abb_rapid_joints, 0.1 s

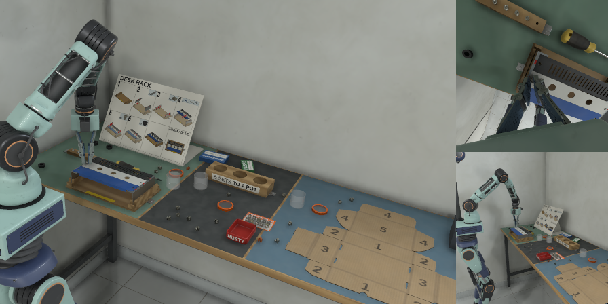R joints 22 45 48 110 -47 46 -164, 473 126 94, 0 0 -100, 61 -79 0, 10. Torso joints 426. Base. Camera -780 -921 962, 83 33 -45, 41 -91 9
MoveAbsJ [21.6,45.4,48.5,110.5,-47.0,46.5,-164.4], vmax, fine, tool0;
g_MoveTo 9.5;
Set_torso [426.4];
Set_base [0.0,0.0,0.0];

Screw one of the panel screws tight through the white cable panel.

MoveAbsJ [21.7,45.6,48.3,110.5,-47.2,46.3,-164.4], vmax, fine, tool0;
g_MoveTo 4.6;
Set_base [0.0,-0.1,0.0];
